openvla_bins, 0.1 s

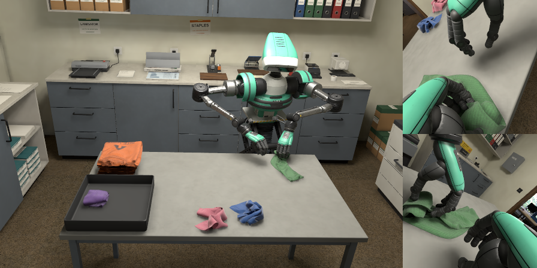R 347 106 1983, 24 95 22, 74 -3 -67, 26, tips 15 27 124, 21 67 125, 4 67 125, -13 68 121, -27 70 110. L 473 112 2035, 3 84 54, 51 -48 72, 40, tips 15 -20 124, 21 -74 125, 4 -74 125, -13 -75 122, -28 -77 110. Base. Camera 1012, 3 -90 -44

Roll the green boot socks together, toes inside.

128 128 128 128 128 128 68 128 128 128 128 128 128 128 128 128 128 128 128 128 128 128 127 128 127 126 127 129 120 128 131 128 128 126 128 128 126 128 128 126 128 128 127 128 128 128 128
